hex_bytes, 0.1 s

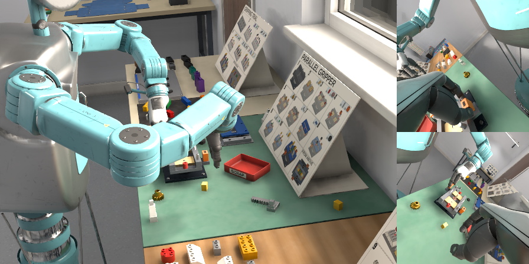R 2 639 1205, 0 100 0, -13 0 99, 18, tips 15 24 124, 15 70 126, 6 43 74. L -158 693 1414, 1 100 -3, -17 3 99, 7, tips 15 -32 124, 16 -64 125, 7 -45 63. Base. Camera 773, -3 42 91, 100 6 0

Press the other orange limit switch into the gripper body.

800800800800800800CFE8008008008008008008008008007FD80281A800800800FFF800800800800800800800800800800800800
